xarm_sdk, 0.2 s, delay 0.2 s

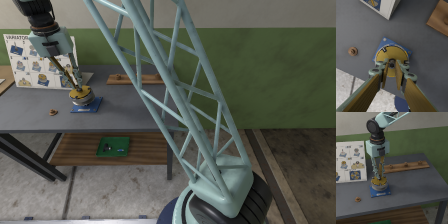R 807 172 150, 0 0 -100, -27 -96 0, 18. Base. Camera 44 163 607, 55 -40 -74, -59 -81 0
arm.set_servo_cartesian([806.7, 171.7, 149.9, -180.0, 0.0, -15.7])
arm.set_gripper_position(87)
base.move(0.0, 0.0, 0.0)

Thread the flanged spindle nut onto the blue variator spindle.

arm.set_servo_cartesian([806.8, 172.1, 142.4, -180.0, -0.2, -15.7])
arm.set_gripper_position(2)
